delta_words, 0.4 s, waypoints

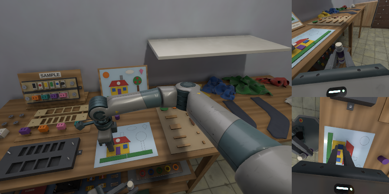R -166 576 324, 0 100 -1, -19 1 98, 21. L -55 630 174, 70 42 58, 64 0 -77, 27. Base. Head -12 39. Camera 1405, 0 63 78, 100 0 0

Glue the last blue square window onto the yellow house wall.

R left 1 down 1 away 1 tipaway 1 ccw 1 close 8 L right 0 tipaway 0 close 26 B500500500
